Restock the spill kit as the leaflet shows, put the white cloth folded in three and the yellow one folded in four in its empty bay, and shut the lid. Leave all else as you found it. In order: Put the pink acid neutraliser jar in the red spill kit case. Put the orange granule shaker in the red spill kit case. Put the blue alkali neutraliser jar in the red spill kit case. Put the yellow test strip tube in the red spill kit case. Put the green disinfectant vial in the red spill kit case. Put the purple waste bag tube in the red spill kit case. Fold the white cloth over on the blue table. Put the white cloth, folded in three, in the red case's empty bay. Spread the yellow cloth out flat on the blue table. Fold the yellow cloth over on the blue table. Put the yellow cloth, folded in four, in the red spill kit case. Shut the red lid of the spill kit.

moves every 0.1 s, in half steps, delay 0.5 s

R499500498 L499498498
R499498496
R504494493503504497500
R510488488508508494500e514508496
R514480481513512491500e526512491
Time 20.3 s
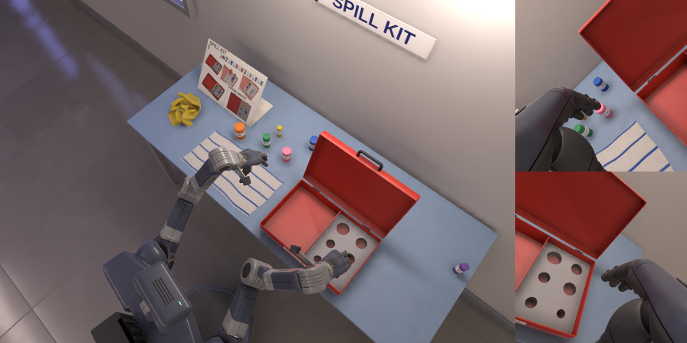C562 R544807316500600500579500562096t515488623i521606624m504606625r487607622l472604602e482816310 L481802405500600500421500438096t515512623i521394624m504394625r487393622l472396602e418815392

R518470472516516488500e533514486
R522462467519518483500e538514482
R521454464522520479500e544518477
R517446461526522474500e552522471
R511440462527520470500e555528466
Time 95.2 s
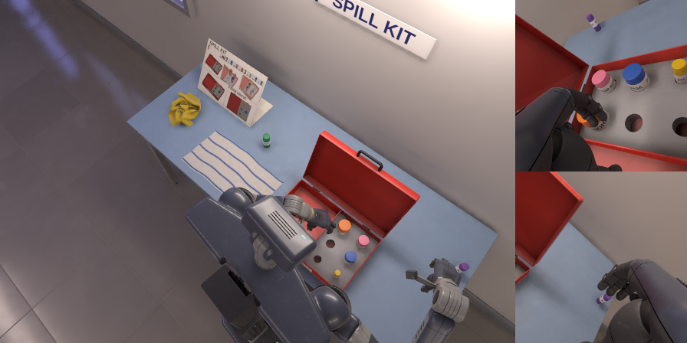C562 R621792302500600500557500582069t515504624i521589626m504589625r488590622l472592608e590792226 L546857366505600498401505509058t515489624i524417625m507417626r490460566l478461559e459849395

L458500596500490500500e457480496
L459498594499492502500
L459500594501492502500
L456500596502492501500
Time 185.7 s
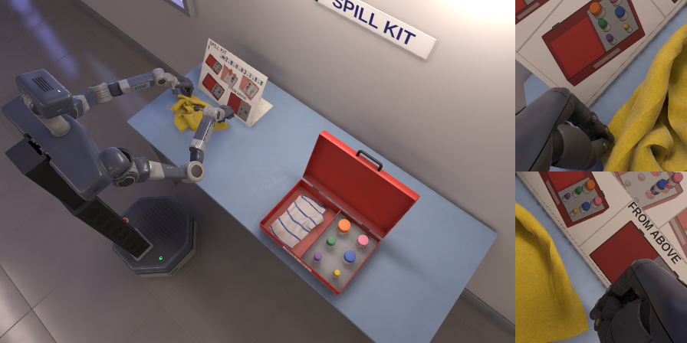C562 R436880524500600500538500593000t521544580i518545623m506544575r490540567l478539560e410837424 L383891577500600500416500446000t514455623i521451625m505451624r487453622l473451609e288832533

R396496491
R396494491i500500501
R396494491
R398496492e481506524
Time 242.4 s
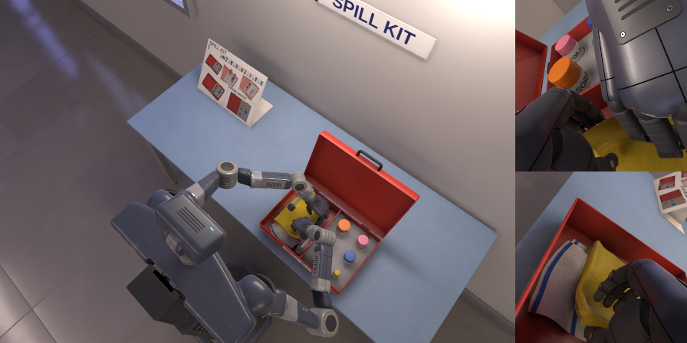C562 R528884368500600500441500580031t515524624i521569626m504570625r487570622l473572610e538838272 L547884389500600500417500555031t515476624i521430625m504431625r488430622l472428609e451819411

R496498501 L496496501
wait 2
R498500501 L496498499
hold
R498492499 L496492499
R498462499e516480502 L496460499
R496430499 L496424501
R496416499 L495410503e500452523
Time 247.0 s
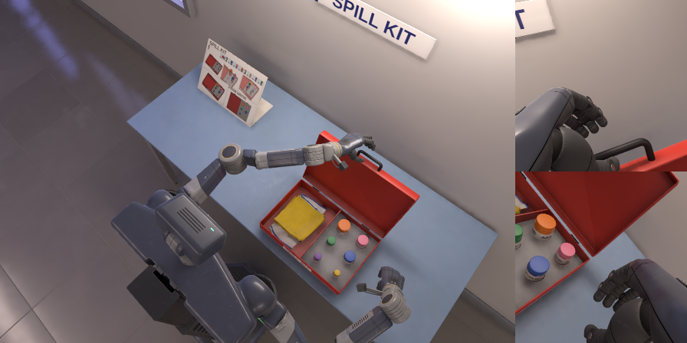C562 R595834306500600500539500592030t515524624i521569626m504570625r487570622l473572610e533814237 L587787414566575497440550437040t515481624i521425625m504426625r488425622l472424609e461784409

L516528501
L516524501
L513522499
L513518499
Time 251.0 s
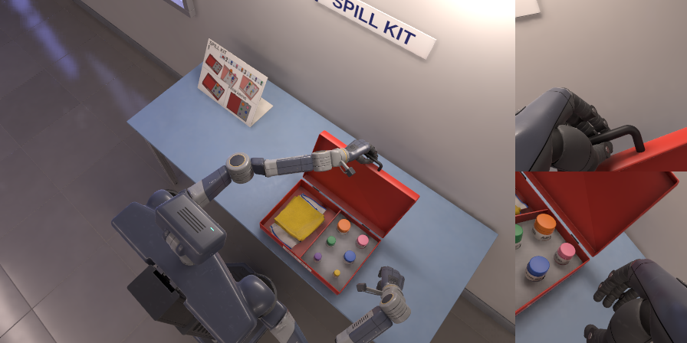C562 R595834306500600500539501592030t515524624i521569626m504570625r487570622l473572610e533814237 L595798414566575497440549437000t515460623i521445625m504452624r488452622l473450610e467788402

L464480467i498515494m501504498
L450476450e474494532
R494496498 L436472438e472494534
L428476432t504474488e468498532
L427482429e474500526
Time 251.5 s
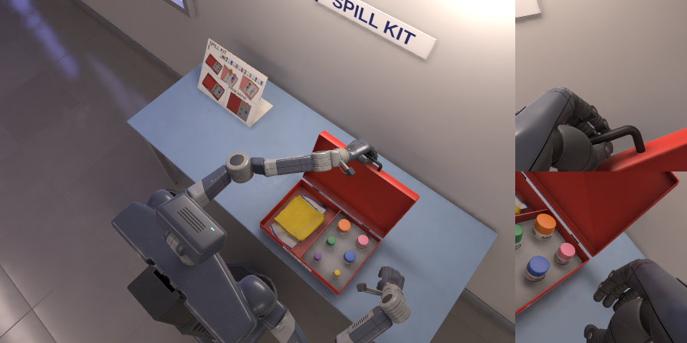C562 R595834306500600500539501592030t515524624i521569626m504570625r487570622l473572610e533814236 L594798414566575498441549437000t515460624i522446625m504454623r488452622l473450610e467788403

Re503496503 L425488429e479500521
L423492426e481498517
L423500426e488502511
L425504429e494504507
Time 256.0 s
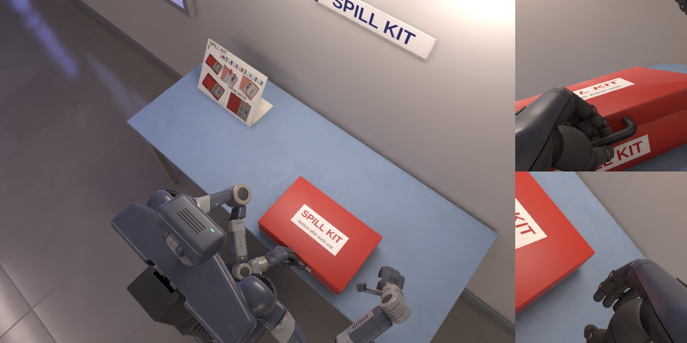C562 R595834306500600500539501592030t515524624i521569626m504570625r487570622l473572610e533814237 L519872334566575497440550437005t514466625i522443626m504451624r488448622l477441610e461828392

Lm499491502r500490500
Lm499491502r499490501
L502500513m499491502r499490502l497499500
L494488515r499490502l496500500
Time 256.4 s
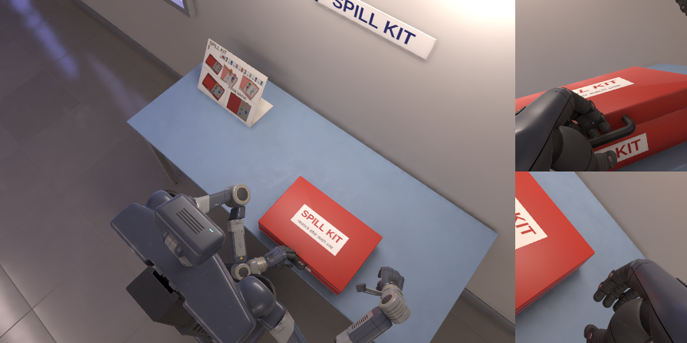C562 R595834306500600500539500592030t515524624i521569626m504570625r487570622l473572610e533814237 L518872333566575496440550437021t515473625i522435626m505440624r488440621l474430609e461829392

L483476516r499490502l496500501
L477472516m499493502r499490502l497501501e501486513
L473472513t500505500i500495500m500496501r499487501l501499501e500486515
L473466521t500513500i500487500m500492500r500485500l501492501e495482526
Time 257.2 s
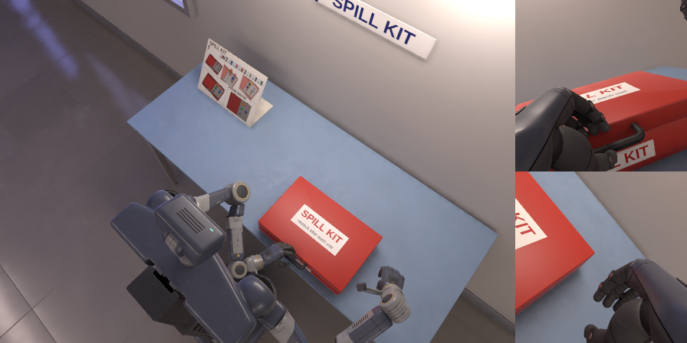C562 R595834307500600499539501592030t515524624i521569626m504570625r487570622l473572610e533813237 L515867335566575497441550437026t515472625i521434626m503428626r487428622l469428609e461827394

L486456550
L490474528r500501500
hold
hold
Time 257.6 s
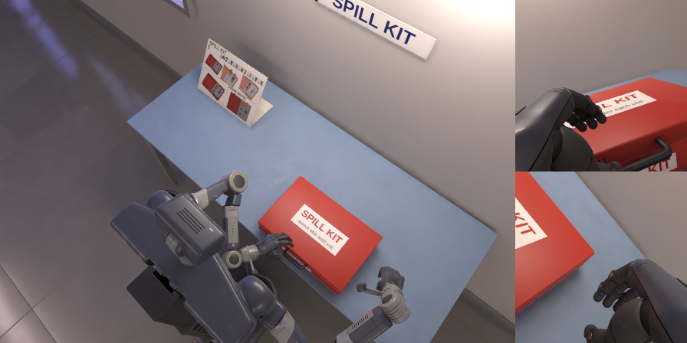C562 R595834306500600500539500592030t515524624i521569626m504570625r487570622l473572610e533814237 L510856345566575497440550437054t515487625i521419626m504418625r488416622l472416610e457819406

hold
hold
hold
L498502501
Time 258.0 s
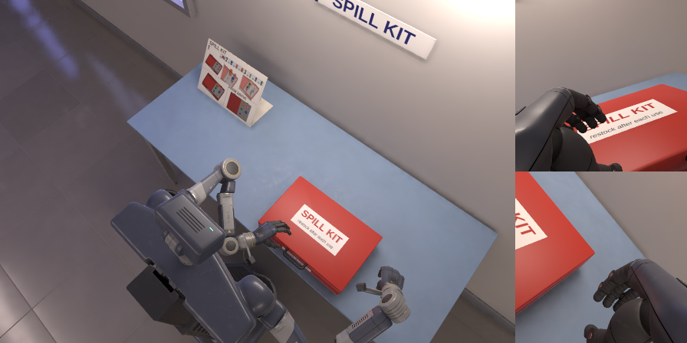C562 R595834306500600500539501592030t515524624i521569626m504570625r487570622l473572610e533814237 L508850352566575497440550437055t515488625i521418626m504418625r487417622l473416609e452814412

L499504502
hold
hold
hold
hold
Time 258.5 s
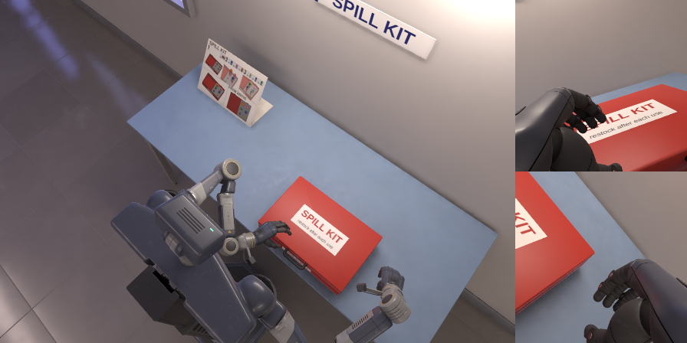C562 R595834306500600500539500592030t515524624i521569626m504570625r487570622l473572610e533814237 L508850352566575497440550437055t515488625i521418626m504418625r487418622l473416609e452814412

hold
hold
hold
hold
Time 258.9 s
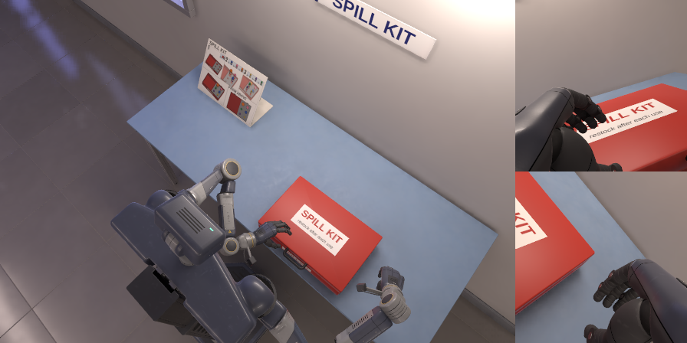C562 R595834306500600500539500592030t515524624i521569626m504570625r487570622l473572610e533814237 L509851352566575497440550437055t515488625i521418626m504418625r487418622l473416609e452814412

hold
hold
hold
hold
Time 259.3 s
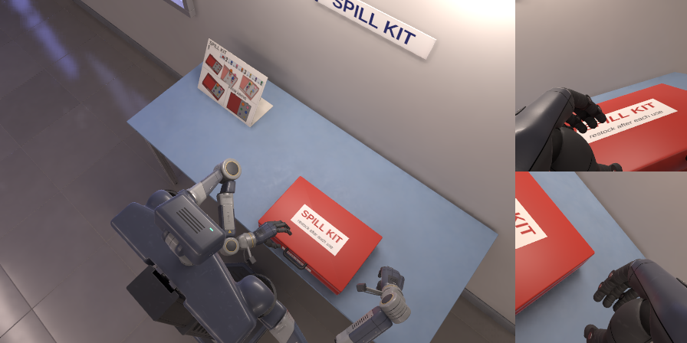C562 R595834306500600500539500592030t515524624i521569626m504570625r487570622l473572610e533814237 L509851352566575497440550437055t515488625i521418626m504418625r487418622l473416609e452814412

hold
hold
hold
hold
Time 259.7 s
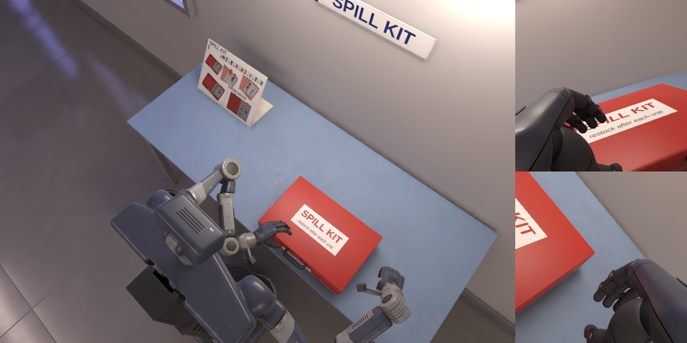C562 R595834306500600500539500592030t515524624i521569626m504570625r487570622l473572610e533814237 L509851352566575497440550437055t515488625i521418626m504418625r487418622l473416609e452814412

done
